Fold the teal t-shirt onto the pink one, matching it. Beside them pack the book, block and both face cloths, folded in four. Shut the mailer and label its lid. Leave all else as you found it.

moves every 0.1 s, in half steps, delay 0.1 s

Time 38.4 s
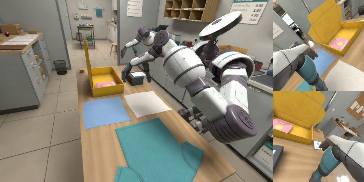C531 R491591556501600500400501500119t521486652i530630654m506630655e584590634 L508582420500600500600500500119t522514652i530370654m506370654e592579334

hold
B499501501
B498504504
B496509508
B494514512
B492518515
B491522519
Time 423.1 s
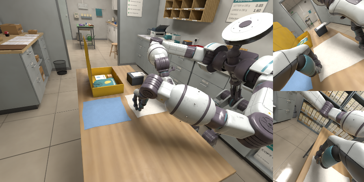C531 R563620419501600499539498408000t520554651i531564654m505563654e549557555 L515620401499600504540505408000t520448653i530435655m505436654e626590338

Ri500499500 Lt501498499i500502499
Rt500499500i501500500m500501500
R498500502t500495500i501503500m500504500 L500500502498500500500t501502500i500498500m500497500
R498500504t500493500i500506500m500505500 L500502506t501505500i500496500m500496500
R498502506t501490501i499509501m500508501 L500502508498500500500t501509500i500492500m500492500
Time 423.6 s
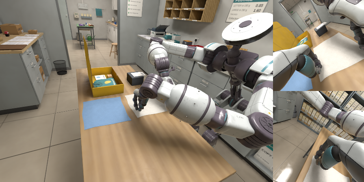C531 R563620419501600499539498408000t519551652i532566655m505565654e549557555 L515620401499600504540504408000t520449652i530434655m506436654e626589338

R498502506t501495501i499505500m500504501 L500502506t501504501i500496500m500496500
R498502504502500502500t501495501i499505500m501505500 L500502504498500500500t500505501i500495500m500495500
R498504504m501504500 L500504504i500497500m500496500
Rt500494500i500506500m500507500e500496498 L500504506498500498500t501506500i500494500m500493500
R498504504t500497500i500502500m500503500 L498504506t501502500i500498500m500498500
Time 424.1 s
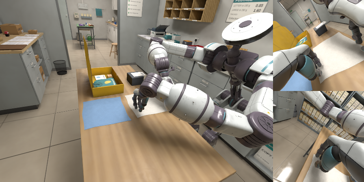C531 R562621421500600499539500408014t521541653i531576655m506575655e549557556 L515621403499600502540503408012t521458653i530426655m506426654e625589338

R498504504502500500500t500495500i500504500m500504500 L498504506498500500500t501504500i500496500m500496500
R498506504t501498501i499501500m500502500 L500504504498500500500t500502500i500498500m500498500
R500506502t501495501i499505500m500505500 L500506504498500500500t500505500i500495500m500494500
R500506502t501498500i499502499m500503500 L500506502498500500500t500502500i500498500m500498500e498492502
R498506502t500496500i500505500m500505500 L500506502498500498500t500505500i500495500m500496500
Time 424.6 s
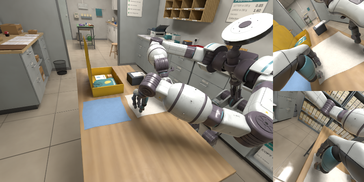C531 R562622421500600500539500408027t521534654i530582655m506581655e550557556 L515622404500600500540501408024t521464653i530420654m506420654e624590339

R498506502t500493500i500507500m500507500 L500506502t500507500i500493500m500494500
R500510502t500490500i500510500m500509500 L500510504t500510500i500491500m500490500
R500510502t500492500m500508500 L500510502t500510500i500491500m500490500
R500512502i500504500m500504500 L500512502m500494500
R500512502 L500512500t500503500
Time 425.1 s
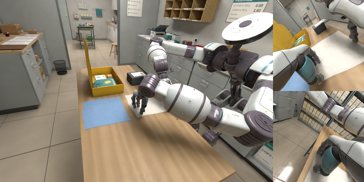C531 R561625422500600500539500408048t521524653i530592655m506592655e550558557 L515624405501600500540500408047t521475653i530409655m506408654e624589340

R500514502 L500514500
R500512500 L500512500
hold
hold
R498504502t500502500i500498500m500498500 L500500502t500498500i500501500m500502500
R498504504t500504500 L500500504t501493500i499503500
